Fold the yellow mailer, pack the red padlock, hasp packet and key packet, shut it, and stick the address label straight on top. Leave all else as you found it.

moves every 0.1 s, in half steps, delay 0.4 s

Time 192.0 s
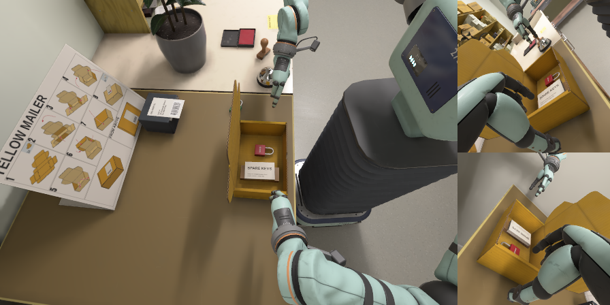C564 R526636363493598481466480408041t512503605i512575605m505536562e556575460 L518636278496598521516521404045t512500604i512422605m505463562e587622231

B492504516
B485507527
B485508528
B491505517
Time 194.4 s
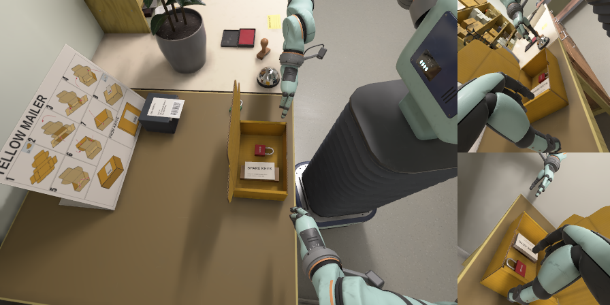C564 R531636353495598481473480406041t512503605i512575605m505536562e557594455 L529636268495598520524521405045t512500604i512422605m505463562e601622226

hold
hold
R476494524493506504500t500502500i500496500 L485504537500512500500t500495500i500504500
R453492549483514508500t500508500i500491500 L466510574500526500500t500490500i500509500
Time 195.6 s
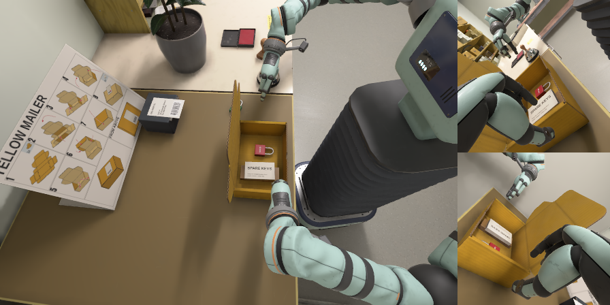C564 R515634367484593466462462416027t512512605i512566605m505536562e572615460 L519642289501598521499521402023t512485604i512436606m505463562e583624239

R457498492t500501500i500499500m500500501 L501524498t500499500
Rt500501500i500503500m500500501
R499498496 L502514494m500501505
Lm499501506
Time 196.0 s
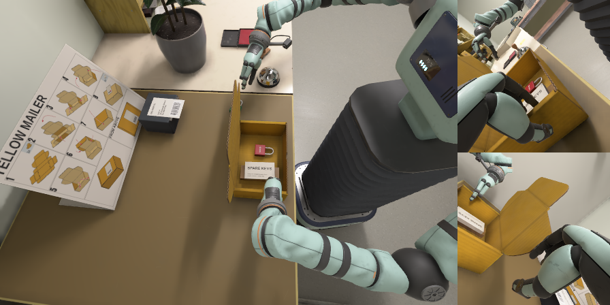C564 R501633376476587457456451425024t513513604i513563605m505536562e574618460 L517654293501598520495520402017t513482604i513441605m505463562e581629245

R499498496500500500500
Lm499501507
R500496485
R497496468 Lm500502508
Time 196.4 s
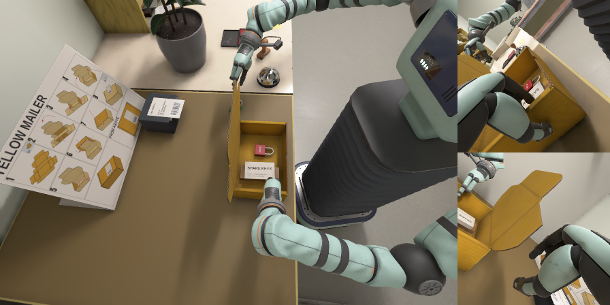C564 R496633375475587457456450425021t513516604i513562605m505536563e571618457 L517655294501598520494520402017t513481604i513441606m506462558e581630246

R496496455
R497496451 Lm500501509
R507496460499500502500
R526498481 Lm500500508
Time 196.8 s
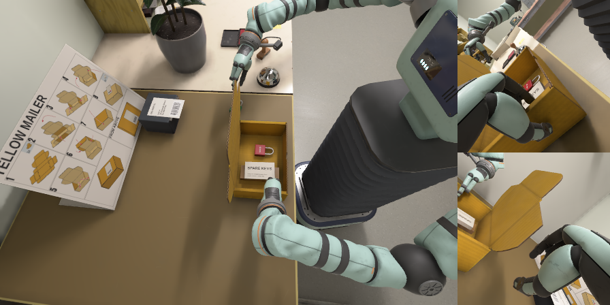C564 R496633374475587457456450425021t513516604i513563605m505536563e570619456 L517655294500598520494520402017t513481604i513441606m505463558e581630246

R540498493 Lm500500508
R544500492 Lm500500509
R543502487
R541502481 Lm500500509
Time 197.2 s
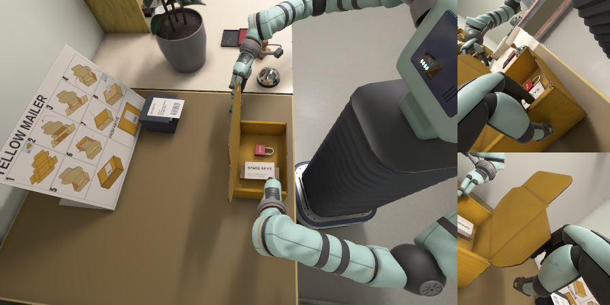C564 R496633366475586457456450425021t513516604i513563605m505536563e566620452 L517655294500598520494520402016t513481604i513441606m505464560e581630246

R537504473i500500501e512520493 Lm500499510
R533504466e505526483
R524502459
R512498451i500503500
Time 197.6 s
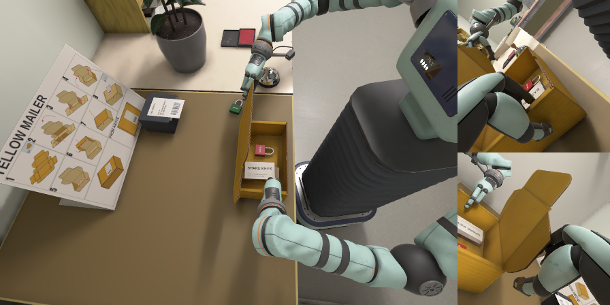C564 R505634364474586456456449426021t513516604i513563605m505536563e571621455 L517655294500598520494520402016t513481604i513441606m505464560e581630246

R502496451 Lm499498510
R493494450i500504500 Lm499498511
R493494460i500505500
R493496479
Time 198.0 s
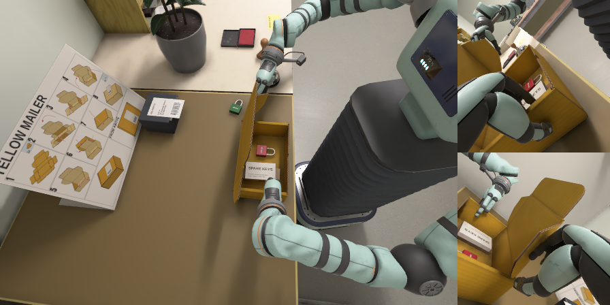C564 R512635358474586456456449426020t513516604i512561606m505536563e572626453 L517655294500598520494520402016t513481604i513441606m506465560e581630246

Ri500504500
hold
Ri500504501 Lm499498510
R499498518t500501500i500501500 L502496499t500503500i500496500
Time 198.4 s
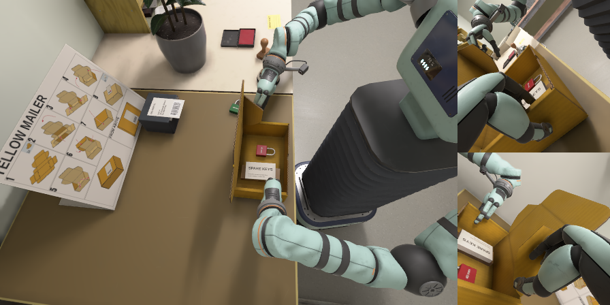C564 R511634349474586456456450426021t513516604i513562605m505536563e568628446 L517655294500598521494521402016t513481604i513441606m506465561e581630246

R500496552t500505499i501495499m500500499 L501460496
R503494576t500509498i501490498m500500497 L496430493502498499500m499498508
R512494580t501511498i501489498 L490416485506492500500m500500499
R532498555t501509499i501491499m500500497 L478432469512484501500m500500495
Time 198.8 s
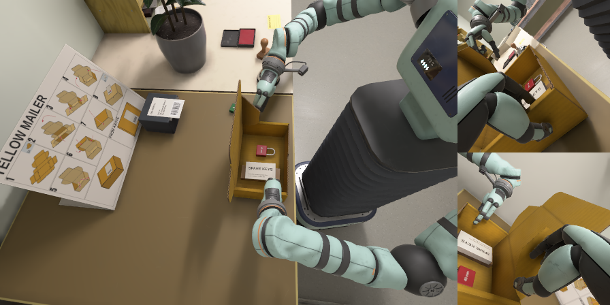C564 R511634349474586456457449425022t513516604i513563605m505536563e567628445 L517655294500598521494521402016t513481604i513440606m505465561e581630246

R560506509t500507499i500494499m500500497e537512517 L460458449518478503500m500501494
R562512474507494498500t499492502i499507502m500500502e514518496 L449476438522472504500m501501496
R536514460514482494500m500499503e474496482 L446484435524470505500
R514512458519474493500 L443486436524470505500m500500498
